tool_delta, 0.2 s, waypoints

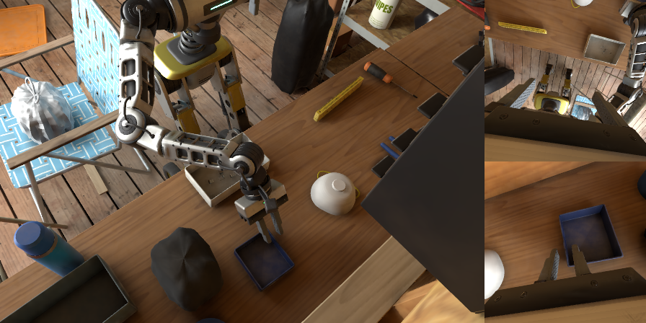R 120 790 285, 35 80 -49, -82 0 -58, 26. L 96 436 677, 0 100 0, -78 0 -63, 110. Camera 1733, 5 85 52, 100 -6 0

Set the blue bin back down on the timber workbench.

R517500412500499500573 L500500500
